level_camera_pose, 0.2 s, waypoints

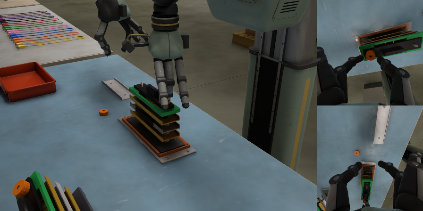R -130 305 998, 0 100 -1, 77 1 64, 38, tips 0 -29 145, 23 96 135, 0 27 146, -23 103 129. L 11 334 752, -1 100 -1, -20 1 98, 32, tips 0 26 145, 23 -103 129, 0 -24 146, -23 -99 132. Base. Camera 488, -1 45 90, 100 1 0
R467576500500600499577501564038t500500500i500500500m500500500r500500500 L503583438499600499480501598032t500500500i500500500m500500500r500500500 B500500500

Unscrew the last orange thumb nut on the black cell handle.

R467576500500600499577501564039i500504496m500501500r500499501 L503585438500600499530501596032t500501500r500496496
